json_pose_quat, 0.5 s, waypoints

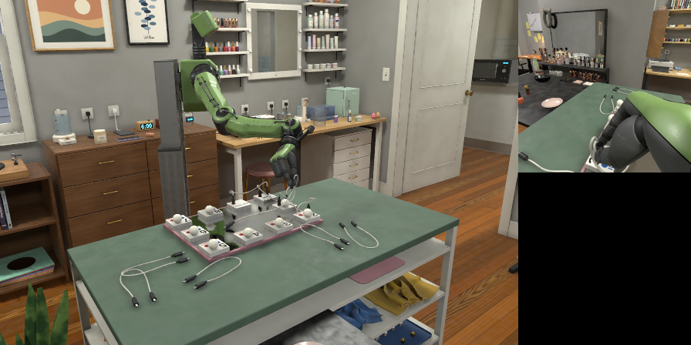R 348 -804 992, 20 -53 -83, -81 -57 16, 1, tips 13 34 125, 16 56 127, 6 45 65, -10 42 59. Base. Camera 121 -2065 1415, 9 95 -29, 99 -10 -2
{"arm": {"position": [0.348, -0.804, 0.992], "rotation": [0.201, 0.858, -0.420, 0.215], "gripper": 0.001, "thumb": [0.013, 0.034, 0.125], "index": [0.016, 0.056, 0.127], "middle": [0.006, 0.045, 0.065], "ring": [-0.010, 0.042, 0.059]}, "base": [0.000, 0.000, 0.000]}

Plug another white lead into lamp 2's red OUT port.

{"arm": {"position": [0.376, -0.795, 0.945], "rotation": [0.167, 0.837, -0.425, 0.301], "gripper": 0.000, "thumb": [0.015, 0.045, 0.122], "index": [0.018, 0.045, 0.123], "ring": [-0.010, 0.043, 0.058]}, "base": [0.000, 0.000, 0.001]}
